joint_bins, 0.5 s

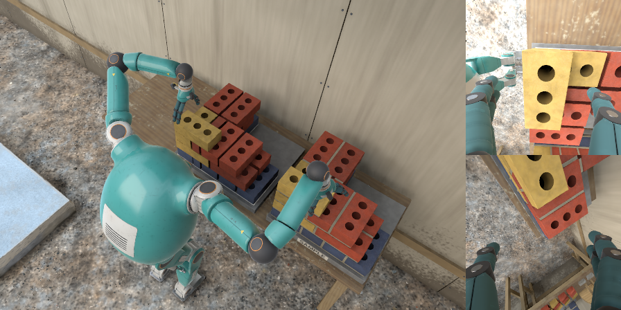R joints 101 134 -60 105 -79 97 -155, 308 -596 466, 26 -26 -93, 85 -39 35, 126, tips 0 -75 146, 12 74 147, -12 74 147. L joints 126 74 -80 118 -62 92 70, 392 168 368, -3 -1 -100, 100 -1 -3, 126, tips 0 75 145, 12 -74 147, -12 -74 147. Torso joints 436. Base. Camera -493 -709 1704, 49 34 -80, 60 -80 4

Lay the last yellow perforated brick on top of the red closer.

128 128 128 128 128 128 128 255 128 128 128 128 128 128 128 128 128 137 141 137 120 136 146 116 255 128 128 128 128 128 128 128 128 128 128 128 128 128
